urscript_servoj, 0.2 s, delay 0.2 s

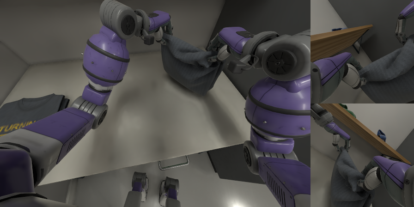R joints 58 23 -11 135 26 -90 17, 525 -133 1056, 46 13 -88, 84 25 48, 4, tips 19 40 123, 19 60 126, 4 57 124, -12 54 121. L joints 70 14 -20 110 33 -73 4, 615 32 1056, 44 -28 -85, -72 45 -52, 9, tips 14 -37 123, 20 -62 126, 3 -61 125, -12 -57 123. Torso joints 408. Base. Head 9 57. Camera 163 10 1274, 53 8 -84, 15 -99 0
servoj([1.0172, 0.3961, -0.1863, 2.3644, 0.4472, -1.5784, 0.2996]) # right
rq_move(244) # right
set_thumb([0.019, 0.040, 0.123]) # right
set_index([0.019, 0.060, 0.126]) # right
set_middle([0.004, 0.057, 0.124]) # right
set_ring([-0.012, 0.054, 0.121]) # right
servoj([1.2170, 0.2394, -0.3499, 1.9117, 0.5681, -1.2669, 0.0768]) # left
rq_move(231) # left
set_thumb([0.014, -0.037, 0.123]) # left
set_index([0.020, -0.062, 0.126]) # left
set_middle([0.003, -0.061, 0.125]) # left
set_ring([-0.012, -0.057, 0.123]) # left
set_torso([0.408])
set_base([0.000, 0.000, 0.0000])
set_head([0.1504, 1.0004])

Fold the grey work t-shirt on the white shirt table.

servoj([1.0195, 0.3982, -0.1789, 2.3614, 0.4599, -1.5766, 0.2970]) # right
rq_move(255) # right
set_thumb([0.019, 0.067, 0.111]) # right
set_index([0.020, 0.040, 0.117]) # right
set_middle([0.005, 0.051, 0.121]) # right
set_ring([-0.012, 0.052, 0.120]) # right
servoj([1.2151, 0.2389, -0.3514, 1.9196, 0.5594, -1.2650, 0.0795]) # left
rq_move(255) # left
set_thumb([0.019, -0.064, 0.110]) # left
set_index([0.020, -0.042, 0.118]) # left
set_middle([0.004, -0.052, 0.121]) # left
set_ring([-0.012, -0.055, 0.122]) # left
